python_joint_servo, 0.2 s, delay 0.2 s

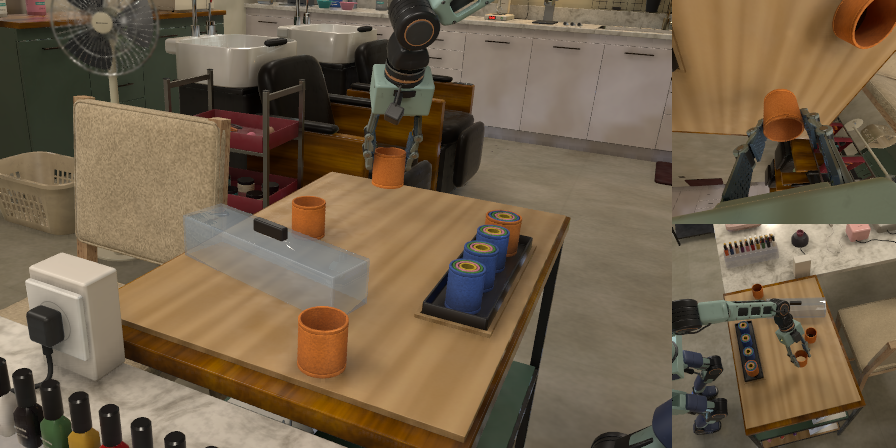R joints 33 42 39 93 -65 55 97, 625 -161 129, 23 -40 -89, 87 50 0, 56. Torso joints 306. Base. Camera 231 885 443, 40 -84 -37, -90 -44 4
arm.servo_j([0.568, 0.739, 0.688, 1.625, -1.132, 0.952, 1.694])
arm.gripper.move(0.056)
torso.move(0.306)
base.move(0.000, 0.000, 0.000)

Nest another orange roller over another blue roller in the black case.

arm.servo_j([0.616, 0.522, 0.750, 1.948, -1.091, 0.894, 1.844])
arm.gripper.move(0.047)
